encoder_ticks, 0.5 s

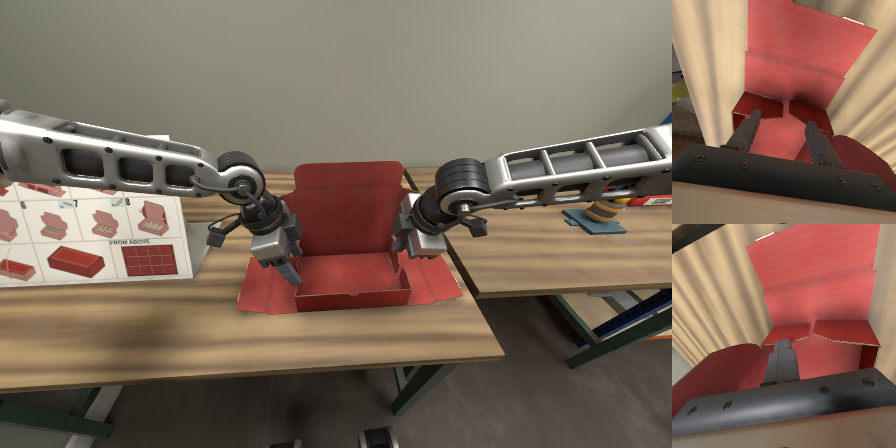R joints 111 52 -124 123 -107 56 -12, 434 -181 67, 35 12 -93, -94 6 -34, 0. L joints 108 27 -119 105 -73 52 -23, 412 41 65, 0 -26 -97, 100 -3 0, 61. Torso joints 367. Base. Head -6 42. Camera 122 -9 427, 74 -8 -67, -11 -99 0
3315,2640,641,3446,834,2680,1909,0,3280,2352,694,3246,1222,2645,1790,61,367,0,0,2048,1974,2525

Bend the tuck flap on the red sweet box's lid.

3463,2580,734,3380,1146,2883,1797,50,3267,2346,689,3238,1217,2639,1786,62,367,0,0,2048,1975,2525
